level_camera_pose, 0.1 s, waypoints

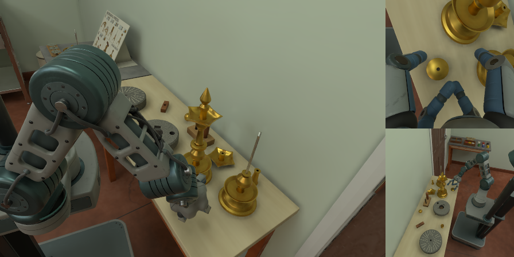R 59 637 449, 17 88 44, 90 4 -43, 70, tips 0 -73 158, 78 0 160, 0 16 158, 2 0 137. Base. Camera 698, 6 61 79, 100 -10 0
R515659362517588544590504457070t500500500i500500500m500500500r500500500 B500500500

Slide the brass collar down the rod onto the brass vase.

R515669364518588544590504456070i508500499m500499500r511500489
